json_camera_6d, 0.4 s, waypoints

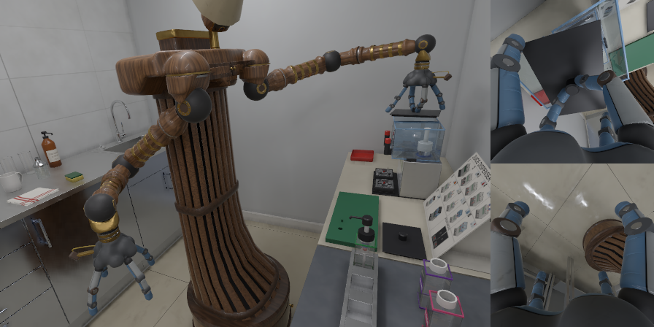R -391 389 873, 9 93 36, 49 -35 80, 195, tips 0 -110 179, 109 0 179, 0 109 179, -109 0 179. L 816 -263 1286, 9 93 36, -12 36 -92, 21, tips 0 21 177, 117 0 177, 0 -20 177, -124 0 174. Base. Camera 695, -9 -93 -36
{"right": {"position": [-0.391, 0.389, 0.873], "rotation": [-0.867, -0.106, 0.487, 0.491, -0.353, 0.797], "gripper": 0.195, "thumb": [0.000, -0.110, 0.179], "index": [0.109, 0.000, 0.179], "middle": [0.000, 0.109, 0.179], "ring": [-0.109, 0.000, 0.179]}, "left": {"position": [0.816, -0.263, 1.286], "rotation": [0.989, -0.036, -0.143, -0.120, 0.364, -0.924], "gripper": 0.021, "thumb": [0.000, 0.021, 0.177], "index": [0.117, 0.000, 0.177], "middle": [0.000, -0.020, 0.177], "ring": [-0.124, 0.000, 0.174]}, "base": [0.000, 0.000, 0.000]}

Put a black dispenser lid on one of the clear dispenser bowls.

{"right": {"position": [-0.391, 0.389, 0.873], "rotation": [-0.867, -0.108, 0.486, 0.491, -0.353, 0.797], "gripper": 0.195, "thumb": [0.000, -0.110, 0.179], "index": [0.109, 0.000, 0.179], "middle": [0.000, 0.109, 0.179], "ring": [-0.109, 0.000, 0.179]}, "left": {"position": [0.857, -0.276, 1.350], "rotation": [0.995, -0.100, 0.020, 0.054, 0.360, -0.931], "gripper": 0.006, "thumb": [0.000, -0.003, 0.162], "index": [0.116, 0.000, 0.177], "middle": [0.000, 0.015, 0.153], "ring": [-0.129, 0.000, 0.170]}, "base": [0.000, 0.000, 0.000]}
